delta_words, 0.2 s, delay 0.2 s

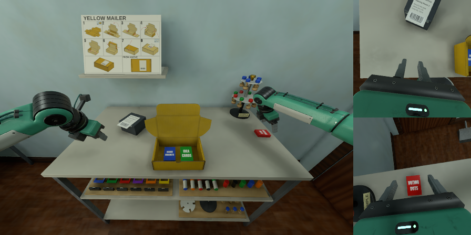R 530 424 527, 50 87 0, 0 -1 -100, 86. L -320 347 354, 1 90 43, 98 8 -19, 32. Base. Head 0 35. Camera 1298, 0 58 82, 100 0 0

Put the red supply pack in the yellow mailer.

R left 14 down 39 cw 3 close 6 L right 0 E499500
